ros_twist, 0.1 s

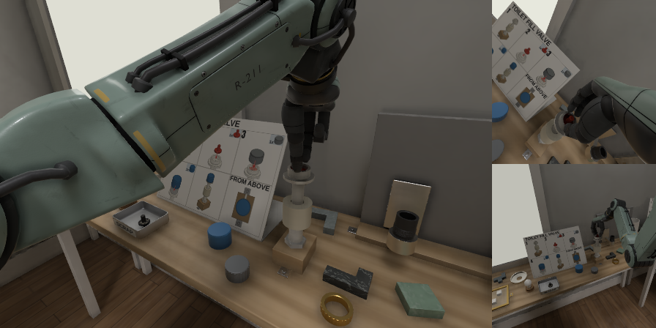R 675 14 244, 4 2 -100, 89 45 5, 25, tips 20 34 148, 31 78 150, 8 78 149, -14 48 79. Base. Camera 298 -230 416, 64 67 -38, 71 -70 -4

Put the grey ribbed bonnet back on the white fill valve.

twist: {linear: {x: -0.016, y: 0.012, z: 0.085}, angular: {x: -0.01, y: 0.00, z: 0.24}}
gripper: {position: 0.025}
thumb: {thumb_x: 0.000, thumb_y: 0.000, thumb_z: 0.000}
index: {index_x: 0.000, index_y: 0.000, index_z: 0.000}
middle: {middle_x: 0.000, middle_y: 0.000, middle_z: 0.000}
ring: {ring_x: 0.000, ring_y: 0.000, ring_z: 0.000}
cmd_vel: {linear: {x: 0.000, y: 0.000}, angular: {z: 0.00}}
